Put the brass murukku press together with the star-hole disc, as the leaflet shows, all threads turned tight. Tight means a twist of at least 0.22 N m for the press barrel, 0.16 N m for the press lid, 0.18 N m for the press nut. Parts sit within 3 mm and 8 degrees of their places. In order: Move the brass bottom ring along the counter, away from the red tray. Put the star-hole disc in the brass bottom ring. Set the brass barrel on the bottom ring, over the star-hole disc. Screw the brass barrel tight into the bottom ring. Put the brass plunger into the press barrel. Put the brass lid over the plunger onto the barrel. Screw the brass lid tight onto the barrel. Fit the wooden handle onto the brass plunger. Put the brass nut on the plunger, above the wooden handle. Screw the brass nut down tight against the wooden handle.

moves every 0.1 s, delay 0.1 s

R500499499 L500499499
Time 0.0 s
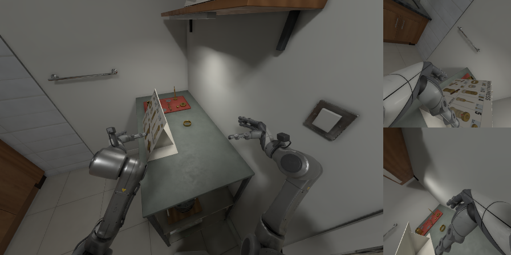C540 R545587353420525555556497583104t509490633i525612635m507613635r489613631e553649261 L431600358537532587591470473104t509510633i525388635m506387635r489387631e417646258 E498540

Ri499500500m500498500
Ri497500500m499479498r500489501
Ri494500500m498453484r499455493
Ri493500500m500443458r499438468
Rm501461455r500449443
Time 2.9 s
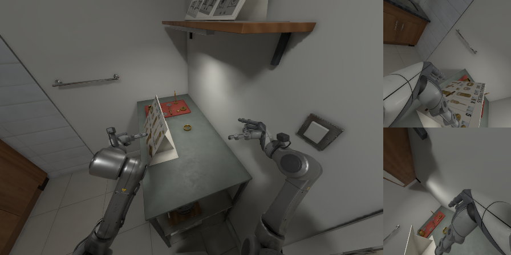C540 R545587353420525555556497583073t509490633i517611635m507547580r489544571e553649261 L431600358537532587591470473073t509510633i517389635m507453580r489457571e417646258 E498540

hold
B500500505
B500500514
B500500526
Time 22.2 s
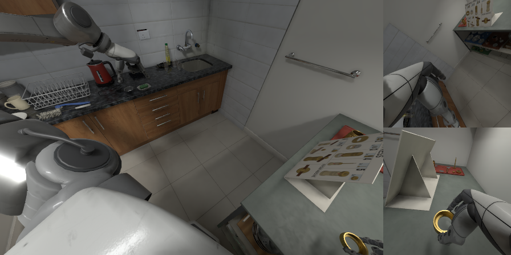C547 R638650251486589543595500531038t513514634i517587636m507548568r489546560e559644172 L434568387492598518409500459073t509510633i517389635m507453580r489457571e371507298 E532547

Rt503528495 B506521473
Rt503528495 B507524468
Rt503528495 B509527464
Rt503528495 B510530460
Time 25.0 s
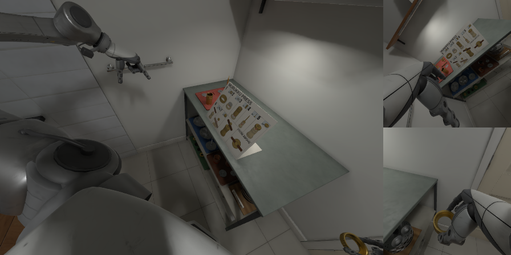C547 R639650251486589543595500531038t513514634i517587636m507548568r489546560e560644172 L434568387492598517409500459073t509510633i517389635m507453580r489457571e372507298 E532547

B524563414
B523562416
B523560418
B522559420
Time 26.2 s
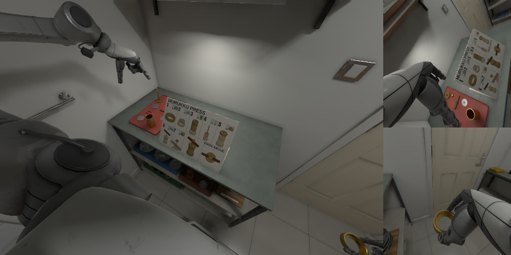C547 R639650251486589543595500531038t513514634i517587636m507548568r489546560e560644172 L434568387492598517409500459073t509510633i517389635m507453580r489457571e372507298 E532547

B513538449
B512535453
B511532457
B509529462
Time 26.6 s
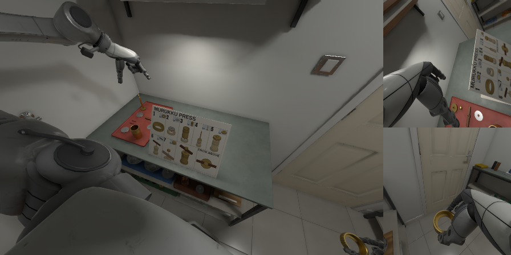C547 R638650251486589543595500531038t513514634i517587636m507548568r489546560e560644171 L434568387492598517409500459073t509510633i517389635m507453580r489457571e372507297 E532547

B508525467
B507522471
B506518476
B505514481
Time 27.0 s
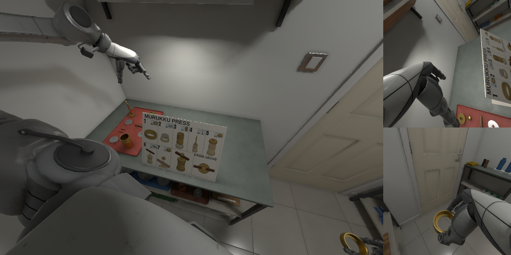C547 R638650251486589543595500531038t513514634i517587636m507548568r489546560e560644171 L434568387492598517409500459073t509510633i517389635m507453580r489457571e372507297 E532547

B504511485
B502508490
B501504495
hold
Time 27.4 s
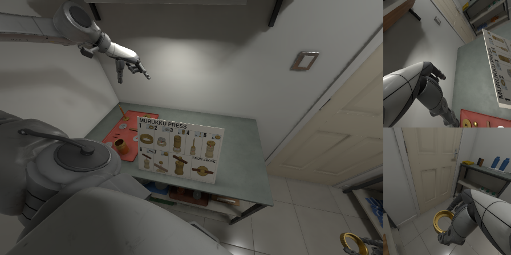C547 R638650251486589543595500531038t513514634i517587636m507548568r489546560e560644171 L434568387492598517409500459073t509510633i517389635m507453580r489457571e372507297 E532547

hold
hold
hold
hold
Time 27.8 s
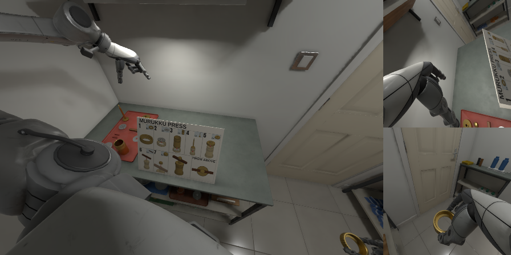C547 R638650251486589543595500531038t513514634i517587636m507548568r489546560e560644172 L434568387492598517409500459073t509510633i517389635m507453580r489457571e372507298 E532547

hold
hold
hold
R493500506500499500500 L497504497500505499500t500497501i499501500
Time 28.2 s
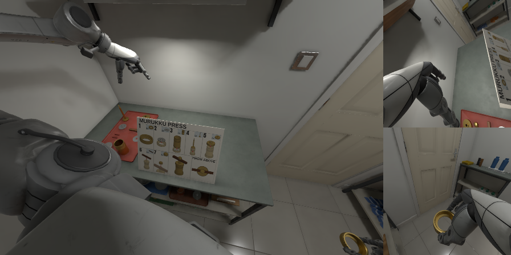C547 R638650251486589543595500531038t513514634i517587636m507548568r489546560e560644172 L434568387492598517409500459073t509510633i517389635m507453580r489457571e372507298 E532547

R485501515500498500500 L492511497500511499500t501494501i500504501
R476502525500497500500e497501502 L487518497500516499500t502491500i500507500
R470503531500496500500e499500500 L484522497500519498500t502490500i500507499
R466504534500496500500e501500500 L483526496500522498500t502491500i500507499
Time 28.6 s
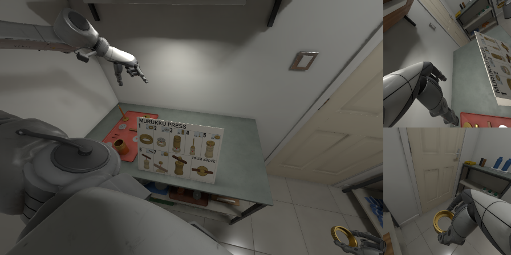C547 R631651259485589542594500534038t513514634i517587636m507548568r489546560e558645173 L430574387497598518403501476060t510502634i516398636m507453580r489457571e370511299 E532547

R465505536501495500500e500502507 L482529495500524500500t502490498i500507499
R465506536501495501500e504502507 L483531495499524501500t502490494i500508496
R465506537501495501500e501504513 L484533496499523501500t502493495i500506497
R465506537500495500500e502503515 L485533496498522502500t501497496i500505495
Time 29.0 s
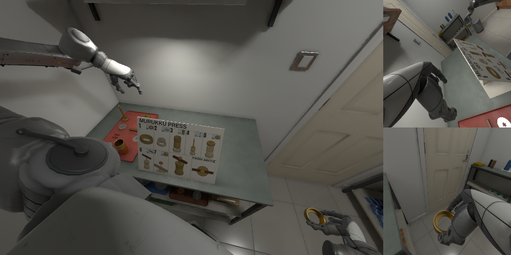C547 R618653273482589542592500540038t513514634i517587636m507548568r489546560e559645175 L424585385503598518400502505043t512490632i516407634m507453580r489457571e370515304 E532547

R464506537500495500500e504503516 L485533496498521503500t500498500i500503500
R464506536501495501500e508503515 L486534497498520503500t501490499i501510499m500500498r500499498
R465507535501495501500e508503517 L487534497497519503500t500499498i499501497m500499500r500499500
R466508536501495501500e511502519 L488534496497518503500t500496499i500504499m500500499r500500499
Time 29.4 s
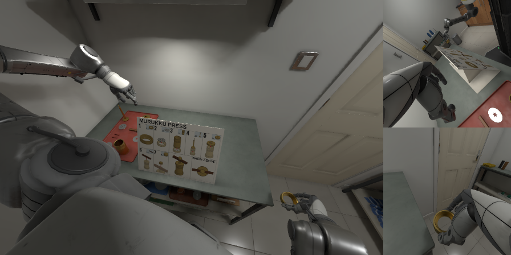C547 R602656289480589540589500546038t513514634i517587636m507548568r489546560e560647182 L418600384506599514407501536034t513484629i517414631m507453580r489457571e373520313 E532547

R466510535500495501500e510502521 L489534497497516503500t500490498i501510498m500500497r500500497
R468511532500496500500e508502521 L490534497497515503500t499502501i500499500m500500501r500500501
R472511529501496500500e511501518 L490535497497514503500t499500500i500501498m500500499r501500500
R477512523501497501500e508501515 L491535497498513503500t499508500i499491499m500500502r500500503
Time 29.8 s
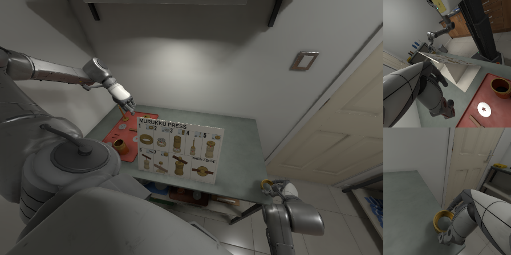C547 R588660304477590538586500551038t513514634i517587636m507548568r489546560e563648190 L412615383505600507419500558024t515477627i517422629m507453578r489456569e376528323 E532547

R483513516501497501500 L492536497498512503500t499505499
R491513508 L494535497498510503500r500500501
R497512502 L494535497498509503500
R500508498505500503500 L495535498499508502500
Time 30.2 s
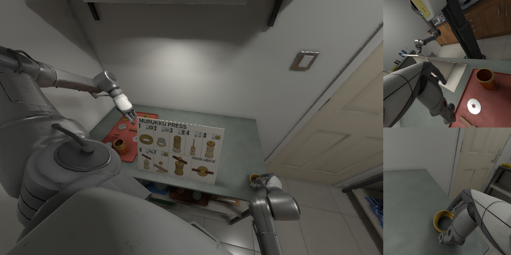C547 R580667312475589538584500555038t513514634i517587636m507548568r489546560e564648194 L408633382502600502431500573036t513485627i516413628m507453580r489456571e382539332 E532547

R502503497510500507500 L496535498499507502500
R502504496513500509500 L497533498499506502500
R502504496515500509500 L498531498500504501500
R502504496515501509500 L498527499500503501500
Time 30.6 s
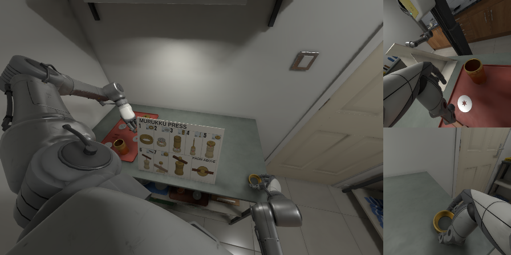C547 R580668312468582548584501555037t513514634i517587636m507548568r489546560e563648189 L407646382501600500438500579037t513486626i516413628m507453580r489456571e385546337 E532547

R502505496515501509500 L499524499
R502505497515501508500 L500520499
R502505497513500507500 L500516499501501500500
R502504497511500506500 L500512499
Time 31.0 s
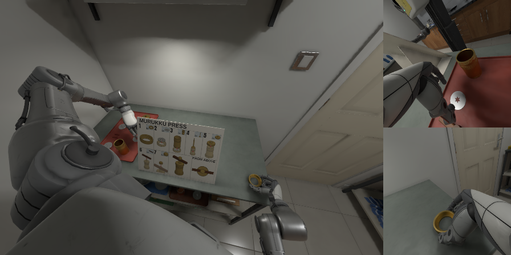C547 R580668312458565563584501555037t513514634i517587636m507548568r489546560e561647181 L406657382500600500440500580037t513486626i516413628m507453580r489456571e388554340 E532547

R501504498509501505500 L501510499
R501503498 L501505499
R501502498502501500500 L500501499
hold
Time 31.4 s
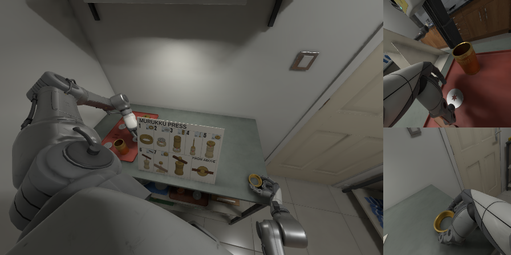C547 R580668312453553571584501555037t513514634i517587636m507548568r489546560e560646177 L406662382500600500441500581037t513486626i516413628m507453580r489456571e389558341 E532547

hold
hold
hold
L501497498
hold
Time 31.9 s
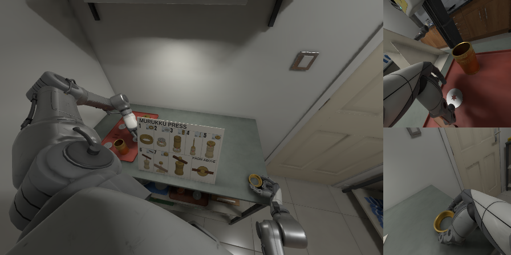C547 R580668312454553571584501554037t513514634i517587636m507548568r489546560e559646177 L406662382500600500441500581037t513486626i516413628m507453580r489456571e389558341 E532547

hold
L501498499
hold
hold
L499502499
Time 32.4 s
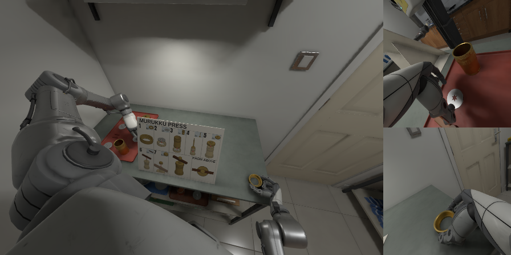C547 R580668312454553571584501554037t513514634i517587636m507548568r489546560e559646177 L406662382500600500441500581037t513486626i516413628m507453580r489456571e389557341 E532547

L498506500
L499510500
L500511500499500501500
L500511499e508509505
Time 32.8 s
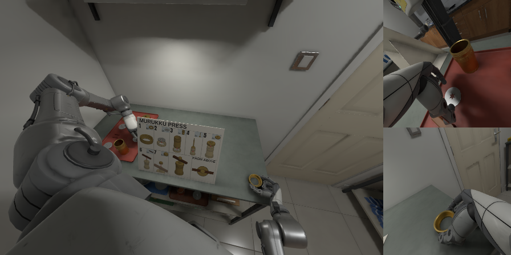C547 R580668312454553571584501554037t513514634i517587636m507548568r489546560e559646177 L406666382500600500441500581037t513486626i516413628m507453580r489456571e390561342 E532547

L500509499
L500506499501500500500
L500504498
hold
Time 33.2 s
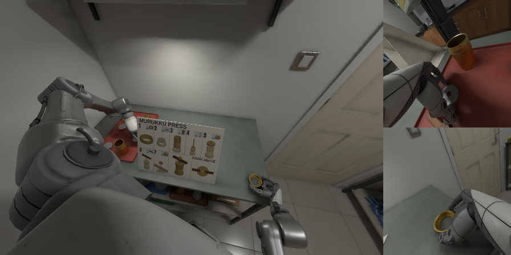C547 R580668312454553571584501554037t513514634i517587636m507548568r489546560e559646177 L405669382500600500441500581037t513486626i516413628m507453580r489456571e391563343 E532547

hold
hold
R500502499 L500503499t501496497i500504497
L500504499t501494496i500505496
L500504498i500506497
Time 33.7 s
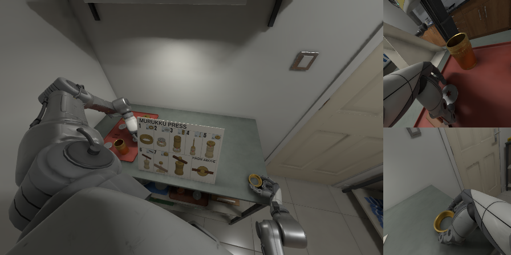C547 R580668312454553571584501554037t513514634i517587636m507548568r489546560e559646178 L405669383500600500441500581034t514484625i516415626m507453580r489456571e391563343 E532547

L500503498i501505499
Li500505500
Lt500499500
L500502499t500498500i500505500
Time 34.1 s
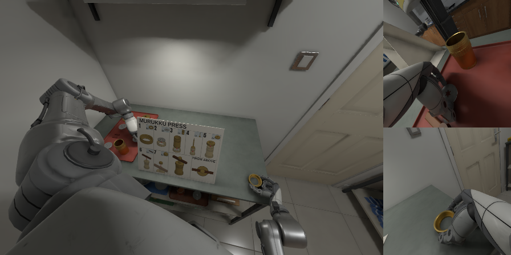C547 R580668312454553571584501554037t513514634i517587636m507548568r489546560e559646178 L405670383500600500441500581028t515481622i517421623m507453580r489456571e392564343 E532547

Lt500500501i500501500
Lt500496500i501504499m500500499r500500499
L500501499t500493499i501507498m500500496r500500497
L500498499t500493499i501508498r500500497
L500495499t500492499i501509498m500500497r500500497
L500491498t500492499m500500497r500500497
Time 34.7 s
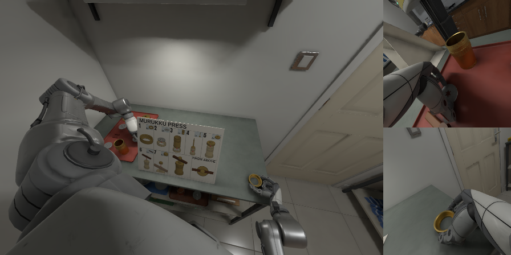C547 R580668312454553571584501554037t513514634i517587636m507548568r489546560e559646178 L405670383500600500441500581028t514481622i517421623m507453576r489456568e392564343 E532547

L501487498t500491498m500500497r500500497
L502480501500502500500
L504473505500504500500t500491498m500500497r500499497
L511465512500511500500
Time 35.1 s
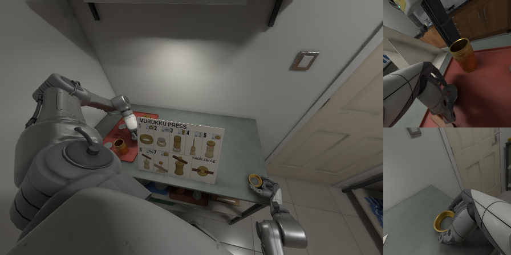C547 R580668312454553571584501554037t513514634i517587636m507548568r489546560e559646177 L406663383500600500443500582028t514481622i517421623m507453573r489456565e390560342 E532547

L519459519501518501500t500491499m500500497r500499497
R501502499 L530456524502524501500
L538456525502529501500t500491499m500499498r500499498
L544458522502532502500
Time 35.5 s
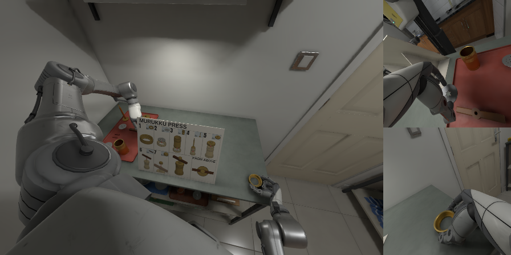C547 R580668312454553571584501554037t513514634i517587636m507548568r489546560e559646177 L415647392499600503467497595028t514481623i517421623m507453570r489455562e395552346 E532547

L548461518502532503500
L552464514503533503500
L555467511503534503500e536482518
L557469507504534503500e537481517
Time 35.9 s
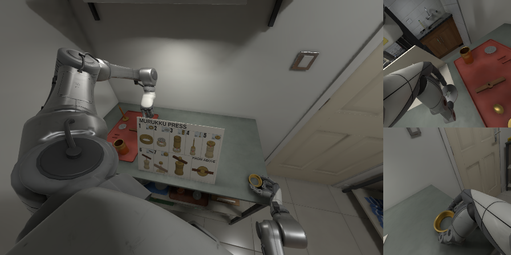C547 R580668312454553571584501554037t513514634i517587636m507548568r489546560e559646177 L435631399499600507515493599028t514481623i517421623m507452569r489454561e406545353 E532547

L559471504504534503500e536483514
L559474500504533502500e535484512
L559477497504533502500
L560479494505533503500
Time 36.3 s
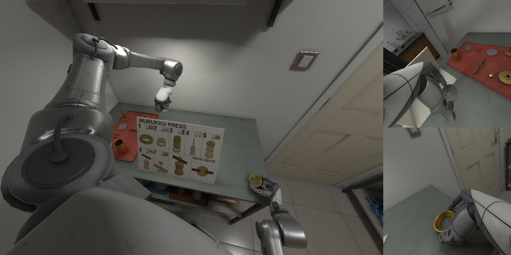C547 R580668312454553571584501554037t513514634i517587636m507548568r489546560e558646177 L462619401501599515565488575028t514481623i517421623m507452569r489454561e424535360 E532547

L560481491505533503500
L560482488505533502500
L560484485505533502500
L560485482505533502500
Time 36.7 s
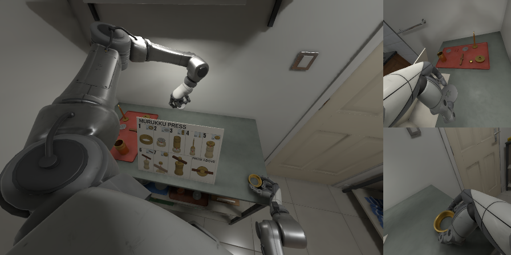C547 R580668312454553571584501554037t513514634i517587636m507548568r489546560e558646177 L484613398505598520591487540028t514481623i517421623m507452569r489454561e435531362 E532547

L559487480505532501500e539487501
L558489477505533501500e539486499
L557491475505533501500e538489498
L556493473504533501500e536492497
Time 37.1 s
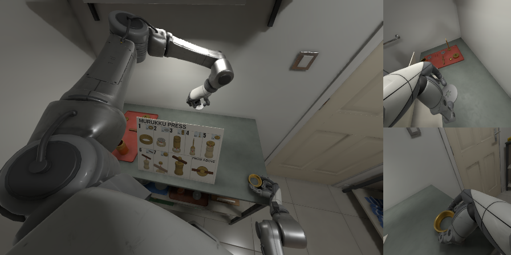C547 R580668312454553571584501554037t513514634i517587636m507548568r489546560e558646177 L510608390513597523599488491028t514481623i517421623m507452569r489454561e451525363 E532547

L555495471504533501500e536491495
L553497468504533501500
L553499466504533500500
L551501464504532500500
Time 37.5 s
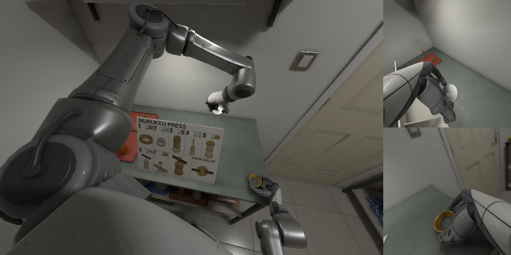C547 R579668312454553571584501554037t513514634i517587636m507548568r489546560e558646177 L536606376523595519580493440028t514481623i517421623m507452569r489454561e470521360 E532547

L548504462504532500500
L546506459503533500500
L544509457502533499500
L541513455502532499500
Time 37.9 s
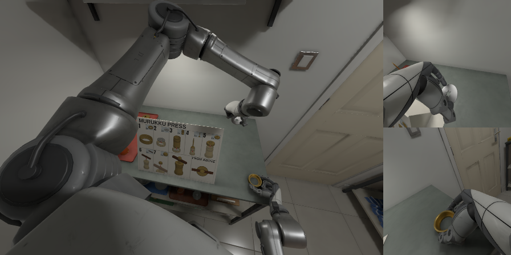C547 R579668312454553571584501554037t513514634i517587636m507548568r489546560e558646177 L557609359530595511543497410028t514481623i517421623m507452569r489454561e483520356 E532547

L537516454502531500500
L533521453502531500500e527507491
L529525453501530500500
L524531453500528500500
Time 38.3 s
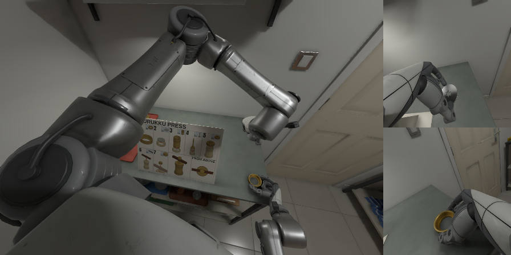C547 R579668312454553571584501554037t513514634i517587636m507548568r489546560e558646178 L570616341531595501504500400028t514481623i517421623m507452569r489454561e492523353 E532547

L519536454500525499500
L513543458500522499500
L508547463500519500500
L504549471499514500500
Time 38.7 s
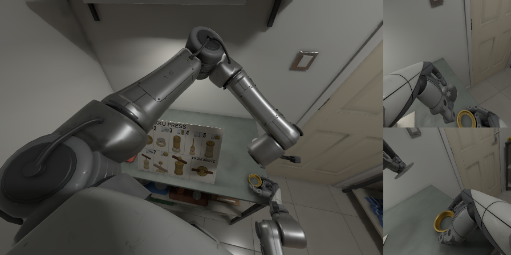C547 R579668312454553571584501554037t513514634i517587636m507548568r489546560e557646178 L578633322529595491469500405028t514481623i517421623m507452569r489454561e504532350 E532547

L501549479499510500500
L499545487499506499500
L498539492500503499500
L498530496
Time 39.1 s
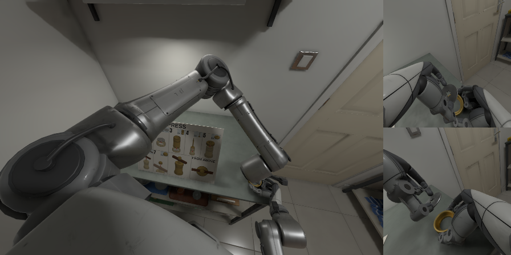C547 R579668312454553571584501554037t513514634i517587636m507548568r489546560e557646178 L579654313528595486455500410028t514481623i517421623m507452569r489454561e510551346 E532547

L499523499500501500500
L499513499
hold
hold
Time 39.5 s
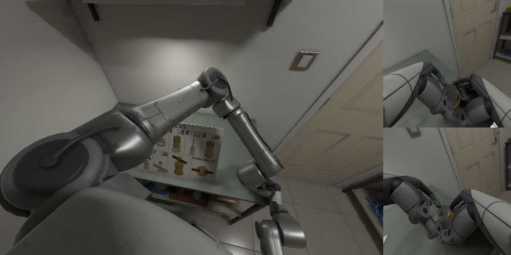C547 R579668312454553571584501554037t513514634i517587636m507548568r489546560e557646178 L579661312527595486454500411028t514481623i517421623m507452569r489454561e511556346 E532547

hold
hold
hold
L498500501
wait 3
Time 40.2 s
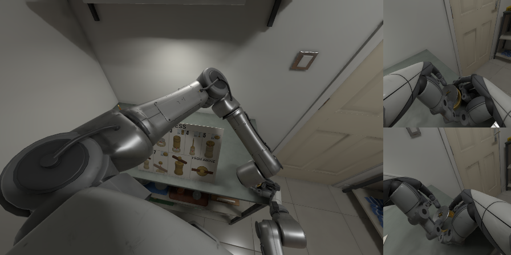C547 R579668312454553571584501554037t513514634i517587636m507548568r489546560e557646178 L578661313527595486455500411028t514481623i517421623m507452569r489454561e511556346 E532547

L499502501
L499504501
L499506501
L500507501
L500507501
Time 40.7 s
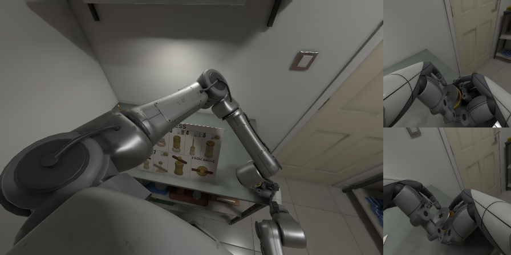C547 R579668312454553571584501554037t513514634i517587636m507548568r489546560e557646178 L578662313527595486455500411028t514481623i517421623m507452569r489454561e510558346 E532547

L499505501
L499504500
L499503500
hold
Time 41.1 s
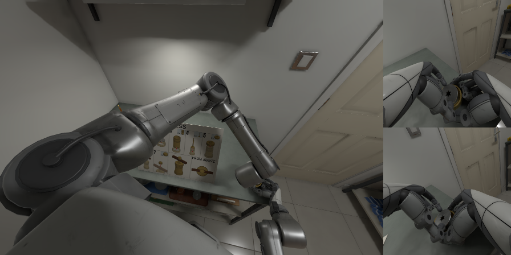C547 R579668312454553571584501554037t513514634i517587636m507548568r489546560e557646178 L578665314527595486455500411028t514481623i517421623m507452569r489454561e510560346 E532547

hold
Lt501491498i501507499m500500499r500499499
Lt501493498i501506499
Lt500500501i499498502m500501512r500503511
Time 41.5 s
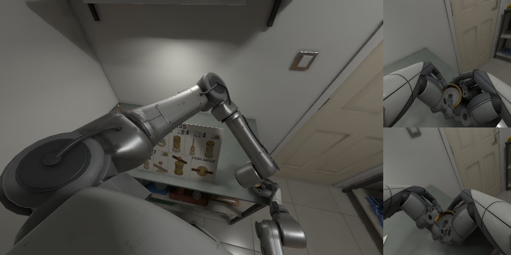C547 R579668312454553571584501554037t513514634i517587636m507548568r489546560e558646178 L578666314527595486455499411017t516474622i518429622m507452568r489454560e510560346 E532547

Lt500498501i500500502
Lt499506501i499491502
L500498500t499509500i499490500
L500495500t497514502i498488502
